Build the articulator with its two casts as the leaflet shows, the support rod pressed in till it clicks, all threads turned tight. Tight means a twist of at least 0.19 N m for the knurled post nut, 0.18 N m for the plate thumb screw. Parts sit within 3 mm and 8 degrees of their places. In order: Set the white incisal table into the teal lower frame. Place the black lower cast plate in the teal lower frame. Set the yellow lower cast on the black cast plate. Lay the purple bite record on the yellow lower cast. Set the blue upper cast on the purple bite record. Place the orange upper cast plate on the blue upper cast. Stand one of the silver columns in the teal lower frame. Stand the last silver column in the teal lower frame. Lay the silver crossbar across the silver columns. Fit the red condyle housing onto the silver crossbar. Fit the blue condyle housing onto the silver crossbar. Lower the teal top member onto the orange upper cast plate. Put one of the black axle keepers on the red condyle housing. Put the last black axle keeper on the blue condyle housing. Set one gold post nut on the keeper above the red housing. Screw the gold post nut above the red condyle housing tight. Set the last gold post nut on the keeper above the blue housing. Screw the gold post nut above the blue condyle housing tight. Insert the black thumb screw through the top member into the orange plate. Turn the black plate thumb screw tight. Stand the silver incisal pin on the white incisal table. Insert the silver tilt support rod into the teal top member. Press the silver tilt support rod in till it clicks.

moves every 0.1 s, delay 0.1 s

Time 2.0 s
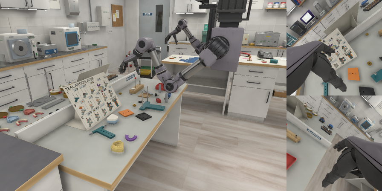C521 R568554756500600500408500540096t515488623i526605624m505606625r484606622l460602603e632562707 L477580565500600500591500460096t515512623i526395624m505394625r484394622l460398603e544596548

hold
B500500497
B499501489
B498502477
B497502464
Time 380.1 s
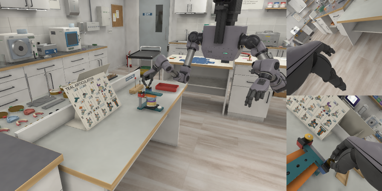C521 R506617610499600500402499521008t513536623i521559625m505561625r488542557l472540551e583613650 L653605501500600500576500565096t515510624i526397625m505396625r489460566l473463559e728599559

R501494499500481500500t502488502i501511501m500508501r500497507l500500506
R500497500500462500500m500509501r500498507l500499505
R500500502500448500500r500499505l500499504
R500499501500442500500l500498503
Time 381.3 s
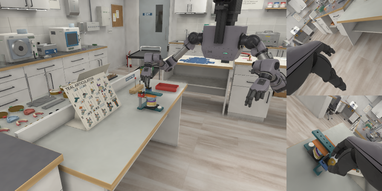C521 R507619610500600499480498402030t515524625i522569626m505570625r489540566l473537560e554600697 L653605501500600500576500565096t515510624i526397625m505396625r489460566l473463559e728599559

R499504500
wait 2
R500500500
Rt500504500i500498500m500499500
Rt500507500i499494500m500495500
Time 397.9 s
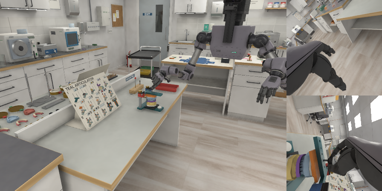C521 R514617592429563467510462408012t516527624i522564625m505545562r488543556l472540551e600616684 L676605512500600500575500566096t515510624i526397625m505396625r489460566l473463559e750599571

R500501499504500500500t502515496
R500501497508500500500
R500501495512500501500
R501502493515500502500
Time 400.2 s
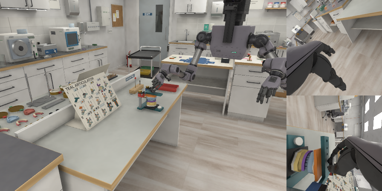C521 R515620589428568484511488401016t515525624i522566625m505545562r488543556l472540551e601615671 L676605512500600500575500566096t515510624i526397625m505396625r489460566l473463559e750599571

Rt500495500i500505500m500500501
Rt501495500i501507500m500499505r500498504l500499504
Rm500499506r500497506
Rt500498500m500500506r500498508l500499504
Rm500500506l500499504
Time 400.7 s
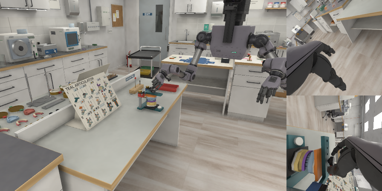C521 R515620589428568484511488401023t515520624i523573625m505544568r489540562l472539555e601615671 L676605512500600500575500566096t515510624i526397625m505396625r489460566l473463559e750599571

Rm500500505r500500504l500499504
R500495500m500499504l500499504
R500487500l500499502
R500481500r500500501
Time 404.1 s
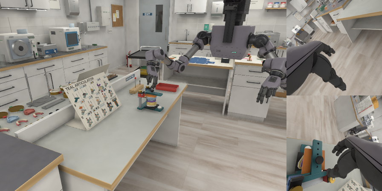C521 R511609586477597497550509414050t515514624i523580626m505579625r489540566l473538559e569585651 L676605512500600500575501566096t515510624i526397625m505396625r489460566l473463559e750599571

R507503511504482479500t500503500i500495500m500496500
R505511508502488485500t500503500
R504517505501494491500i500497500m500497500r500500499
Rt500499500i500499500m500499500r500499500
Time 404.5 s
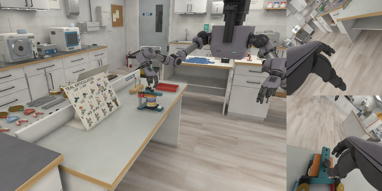C521 R515613590501600499566499425043t515517624i523575626m505575625r489540566l473538559e563575648 L676605512500600500575500566096t515510624i526397625m505396625r489460566l473463559e750599571

R500504500t500501500r500499500
Rm500501500r500500501
hold
R501502500500499500500t500502500i500497500m500497500
R500508500t500505500i500496500m500496500
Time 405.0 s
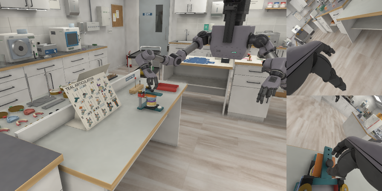C521 R515614590501600499566498425042t515518624i523575626m505575625r489540567l473538559e563575647 L676605512500600500575500566096t515510624i526397625m505396625r489460566l473463559e750599571

R500513500m500498500r500500499
R500514500t500499500i500499500
R500511500t500501500i500499500m500499500
Rt500504499i500497499m500497499
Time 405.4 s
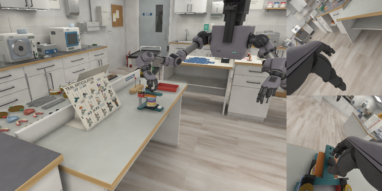C521 R515619590502600499567498426036t515521624i523571626m505573625r489540566l473538559e563575647 L676605512500600500575500566096t515510624i526397625m505396625r489460566l473463559e750599571

Rt501500500i500499500m500499500
R500500500t500501500i500501500
Ri500501500
Rt500501500i500498500m500498500
Rt500505500i500495500m500494500
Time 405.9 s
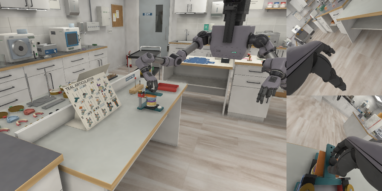C521 R515619590501600499567498426032t515523624i522570625m505570625r489540566l473538559e563575647 L676605512500600500575500566096t515510624i526397625m505396625r489460566l473463559e750599571

Rt500508500i499495500m500491500
R500500500500501500500t500506500i500495500m500495500
R500500500500507500500t500499500i500495500
R500501500500523500500t500501500i500499500m500498499
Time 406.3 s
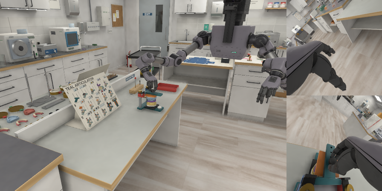C521 R515619590501600499564498423023t515527625i522565625m505566626r489540566l473538559e564577648 L676605512500600500575500566096t515510624i526397625m505396625r489460566l473463559e750599571

R500501500500540500500t500507498i500498499m500495498
R501501500500551500500t501514497i500497499m500494498r500500497l500500497
R501500499499557500500t502516496i500495498m500492497
R501500499499558501500t502514496i500494498r500500497
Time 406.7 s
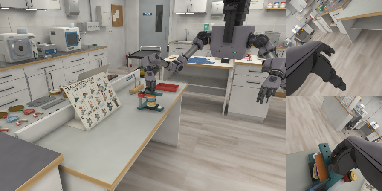C521 R515620589500600499492499400021t515529624i522564625m505565625r489540563l473538557e572595660 L676605512500600500575500566096t515510624i526397625m505396625r489460566l473463559e750599571

R500500499499558501500t502514496m500491497r500500497l500500498
R500500499500559500500l500500498
R500499499500560500500r500500497l500500498
R500499499501559501500r500501497l500501498
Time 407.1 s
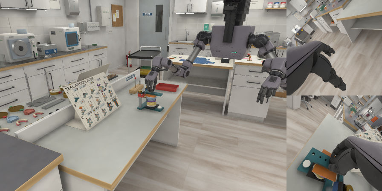C521 R515620589500600498420498440021t515529624i522564625m505565626r489540560l473538554e588604655 L676605512500600500575500566096t515510624i526397625m505396625r489460566l473463559e750599571

R499500499501558501500
R499500499501557500500r500501497l500501498
R499500500501557500500
R500499500502558500500
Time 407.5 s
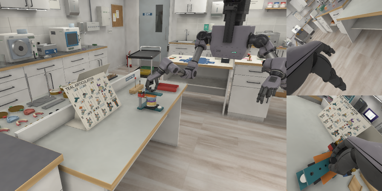C521 R514620589499600499402499518021t515529624i522564625m505565625r488541557l473539552e596599640 L676605512500600500575500566096t515510624i526397625m505396625r489460566l473463559e750599571

R500499500502557500500r500501499l500501498
R500499500501554500500
R500499500500543501500
R500499500500525501500
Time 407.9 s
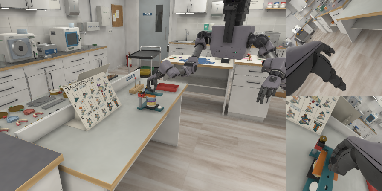C521 R514620589499600501432498574021t515529624i522564625m505565626r488542556l472540551e589583627 L676605512500600500575501566096t515510624i526397625m505396625r489460566l473463559e750599571

hold
hold
hold
R500500500t501509498i500496499m500494498r500501500
R500500500500496499500t500502500i500499500m500499500r500501500
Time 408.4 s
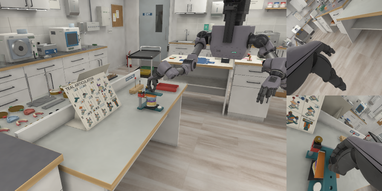C521 R514620589498600501438498578021t515529624i522565625m505565626r488543556l472540551e588581626 L676605512500600500575500566096t515510624i526397625m505396625r489460566l473463559e750599571

R500500500500481499500t500499500i500501500m500501500r500499500
R501500500500463500500r500499500
R502501500500450500500t500499500i500501500m500501500
R501501500500444500500i500501500m500501500
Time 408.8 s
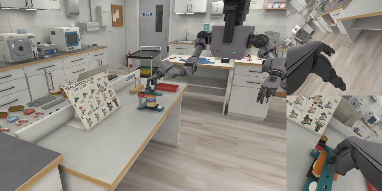C521 R514620589499600501406499534025t516527624i522567625m505567626r488542556l472540551e594593633 L676605512500600500575500566096t515510624i526397625m505396625r489460566l473463559e750599571

R500500500500442500500t500497500i500503500m500503500
R501500501500442501500
R500499501499442501500i500501500
R500500501499442500500i500501500m500502500r500499505l500499504
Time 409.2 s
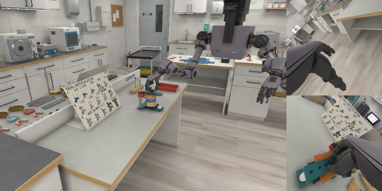C521 R515620589498600500407498463030t516524624i522569625m505569626r488542556l472540551e594604648 L676605512500600500575500566096t515510624i526397625m505396625r489460566l473463559e750599571

R500499500500441499500t499500500m500501499l500499505
R500499500500442499500r500499505l500499506
R500499500499441499500r500499506l500499505
R500500501499441499500l500499504
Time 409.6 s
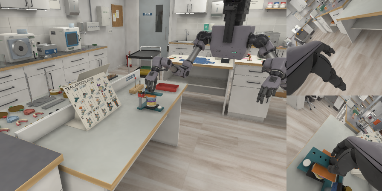C521 R515620589499600499467499406030t515524624i522570625m505570625r489540562l473538557e580601660 L676605512500600500575500566096t515510624i526397625m505396625r489460566l473463559e750599571

R499500502500441499500
R499499501500443498500
R499499501500447498500r500500501
R499499501500454499500
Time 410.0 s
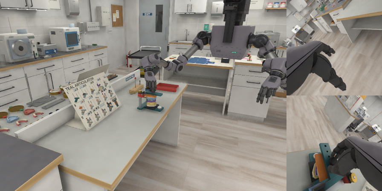C521 R515620590500600499545499411030t515524624i522570625m505570625r489540566l473538559e566585654 L676605512500600500575500566096t515510624i526397625m505396625r489460566l473463559e750599571

R500499500499471499500
R501499500500488499500
hold
hold
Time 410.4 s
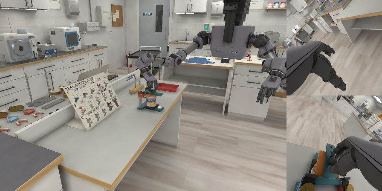C521 R515620590502600499567498426030t515524624i522570625m505570625r489540566l473538559e563575647 L676605512500600500575500566096t515510624i526397625m505396625r489460566l473463559e750599571

Rt500501500i500499500m500499500
R500500500t500505500i500496500m500496500
hold
R500500500500504500500t500505500i500496500m500496500
R500500499500520501500t500499500i500495500m500496500
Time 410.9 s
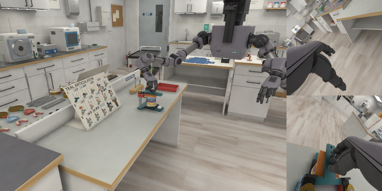C521 R515620590502600499565498424024t515527625i522566625m505566625r489540566l473538559e563576648 L676605512500600500575500566096t515510624i526397625m505396625r489460566l473463559e750599571

R500500499500537501500m500496500
R502501500500549500500t501505499i500499500m500499500
R501500500499555500500t502513497i500499499m500498499r500500498l500500499
R500500500499558500500t502518496i500497499m500496498r500500497l500500497
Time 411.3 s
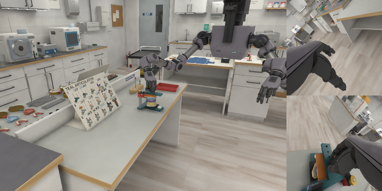C521 R515620589500600499517499401023t515527625i522564626m505565626r489540566l473538559e572594660 L676605512500600500575500566096t515510624i526397625m505396625r489460566l473463559e750599571

R500500499499558500500i500494498m500494497
R500500498499559500500i499492498m500492497r500500497
R500500499500559501500r500500497l500500498
R499499499500560501500l500500498
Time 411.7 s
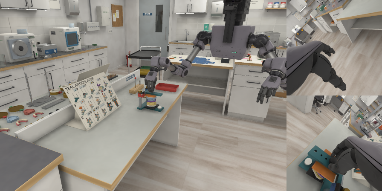C521 R515620589500600498438499421021t515530624i522565625m505566625r489540562l473538556e587604656 L676605512500600500575500566096t515510624i526397625m505396625r489460566l473463559e750599571

R499500499501558501500r500500497l500500498
R499500499501559501500l500501498
R499500499501558500500r500501497l500501498
R499500500501558500500
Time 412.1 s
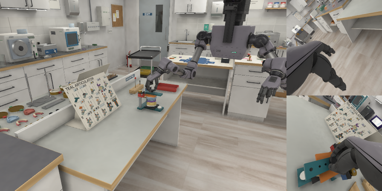C521 R514620589499600499400499504021t515530624i522564625m505566625r489540559l473539553e596600641 L676605512500600500575500566096t515510624i526397625m505396625r489460566l473463559e750599571

R499500500502558500500r500501498l500501498
R500500500501554501500
R500499501501547501500
R500499501501529500500r500501499l500501499
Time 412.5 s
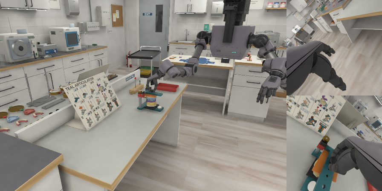C521 R514620589498600501426498567021t515530624i522565625m505566625r488541557l472539552e589584627 L676605512500600500575500566096t515510624i526397625m505396625r489460566l473463559e750599571

hold
R500500501500502500500
hold
hold
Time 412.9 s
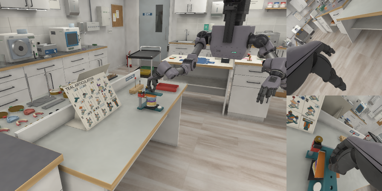C521 R514620589499600502439498579021t515529624i522565625m505566625r488542556l472540551e588580626 L676605512500600500575500566096t515510624i526397625m505396625r489460566l473463559e750599571

R501500501500499500500t501510497i500495498m500494498r500501500
R501500501500496500500t500504499i500498499m500498499
R501500500500480500500t500499500i500501500m500501500r500499500
R501500500500463500500r500499500
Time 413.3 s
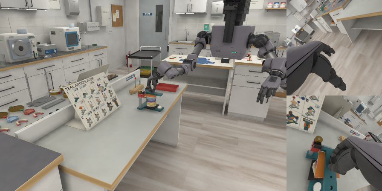C521 R514620589499600501435498576022t515529624i522565625m505566625r488543556l472540551e590584628 L676605512500600500575500566096t515510624i526397625m505396625r489460566l473463559e750599571

R501501501500451500500t500499500i500501500m500501500
R501500501500445500500m500501500
R501500501500442500500t500497500i500503500m500503500
R501500500499441500500t499496500i500504500m500504500
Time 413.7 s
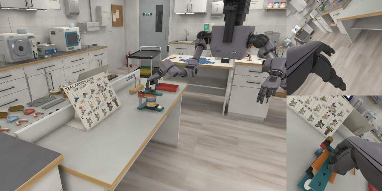C521 R515620589499600501401499514025t516527625i522567625m505568625r488542556l472540551e596600640 L676605512500600500575500566096t515510624i526397625m505396625r489460566l473463559e750599571

R500500500499442500500m500503500
R500499500499441500500t500498500i500501500m500500499r500499504l500498504
R500499500499441500500m500499500r500499505l500499504
R500499500499440500500r500500507l500499504
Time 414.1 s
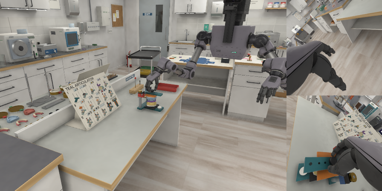C521 R515620589499600500423499436032t515524625i523570625m505570625r488541558l473539553e588604655 L676605512500600500575500566096t515510624i526397625m505396625r489460566l473463559e750599571

R500500501499440499500r500499506l500499505
R500500501499440499500
R499499501499441499500r500499503
R499499501499442499500l500500502
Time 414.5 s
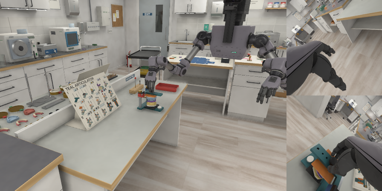C521 R515620589499600499498499400031t515524625i523570625m505570625r489540565l473538558e572594660 L676605512500600500575500566096t515510624i526397625m505396625r489460566l473463559e750599571

R499498500500448499500
R500499500500455499500
R501499500500470499500
hold
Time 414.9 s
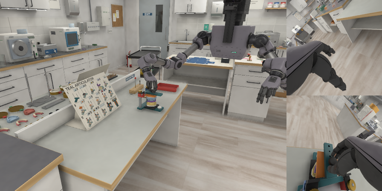C521 R515620589501600499563498422031t515524625i523570625m505570625r489540566l473538560e564576648 L676605512500600500575501566096t515510624i526397625m505396625r489460566l473463559e750599571

hold
R500500500
Rt500502500i500498500m500498500
Rt500506500i500495500m500495500
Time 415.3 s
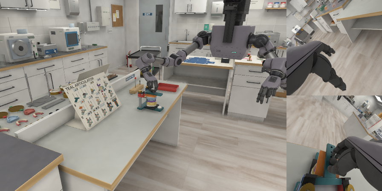C521 R515620590501600499567498426031t515524625i523570625m505570625r489540566l473538560e563575647 L676605512500600500575500566096t515510624i526397625m505396625r489460566l473463559e750599571

Ri499495500m500495500
R500500500500501500500t500502500i499494500m500495500
R500500500500503500500t500502500i500499500m500499500
R500500499500518500500t500507498i500498499m500497499r500500499l500500499
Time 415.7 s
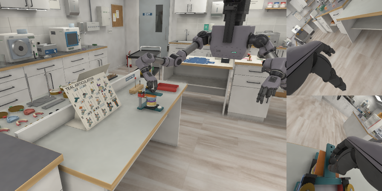C521 R515620590501600499566499424024t515526625i522564626m505565626r489540566l473538560e564576648 L676605512500600500575500566096t515510624i526397625m505396625r489460566l473463559e750599571

R500500499500535500500t501514496i500496498m500495497r500500497l500500497
R502501500500549500500t501517495i500494498m500494497
R501500500499555500500t502515496r500500497
R501500499499557500500i499493498m500492497r500500497l500500498
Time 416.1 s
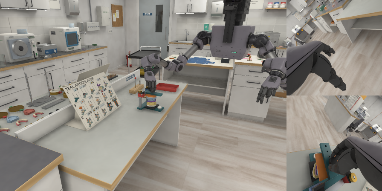C521 R515620590500600499499499400021t514529624i522564625m505565625r489540563l473538557e571594660 L676605512500600500575500566096t515510624i526397625m505396625r489460566l473463559e750599571

R501500499499559500500t503514496l500500498
R500500498499559500500r500500497l500500498
R500500499500558501500r500501497l500500498
R500500499501558501500
